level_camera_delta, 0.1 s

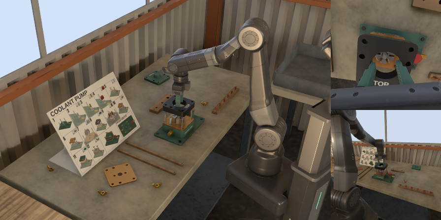R 79 1010 1593, 0 100 0, 28 0 96, 43. Base. Camera 1169, 1 55 83, 100 -1 0

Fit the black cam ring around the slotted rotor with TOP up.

R500508500500500500528 B500500500
